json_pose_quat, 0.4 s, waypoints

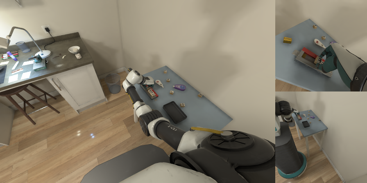R 562 -335 889, 1 -14 -99, 12 -98 14, 11, tips 15 28 124, 16 64 125, 6 45 63, -10 43 56, -22 41 51. Base. Head -23 50. Camera 66 -33 1519, 59 -25 -77, -39 -92 0
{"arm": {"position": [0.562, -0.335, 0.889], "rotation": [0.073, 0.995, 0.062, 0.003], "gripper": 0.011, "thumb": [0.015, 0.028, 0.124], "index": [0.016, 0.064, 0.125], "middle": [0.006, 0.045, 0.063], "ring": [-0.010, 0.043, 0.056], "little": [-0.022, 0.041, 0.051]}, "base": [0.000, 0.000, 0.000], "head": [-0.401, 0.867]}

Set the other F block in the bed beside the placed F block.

{"arm": {"position": [0.559, -0.333, 0.881], "rotation": [0.072, 0.996, 0.060, 0.002], "gripper": 0.000, "thumb": [0.017, 0.041, 0.121], "index": [0.018, 0.050, 0.121], "ring": [-0.011, 0.043, 0.056], "little": [-0.021, 0.041, 0.051]}}
